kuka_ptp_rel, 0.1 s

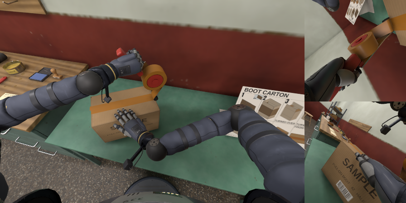R joints 60 18 -109 120 -13 -68 87, 377 112 908, 33 28 -90, 68 59 43, 29, tips 56 104 74, 26 143 97, 4 153 102, -18 145 97, -40 123 85. L joints 63 51 -70 125 6 -30 -19, 583 71 1177, 100 -7 -6, 7 100 0, 0, tips 39 -68 105, 21 -43 81, 6 -30 81, -7 -26 74, -18 -27 72. Torso joints 758. Base. Head 0 52. Camera 125 -1 1462, 62 0 -79, 0 -100 0

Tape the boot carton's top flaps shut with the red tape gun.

R: PTP_REL {A1 0.03, A2 0.12, A3 0.01, A4 0.05, A5 0.00, A6 0.10, A7 0.03}
R: GRIP(14.3)
L: PTP_REL {A1 -4.38, A2 1.84, A3 3.57, A4 0.35, A5 -2.73, A6 2.96, A7 2.24}
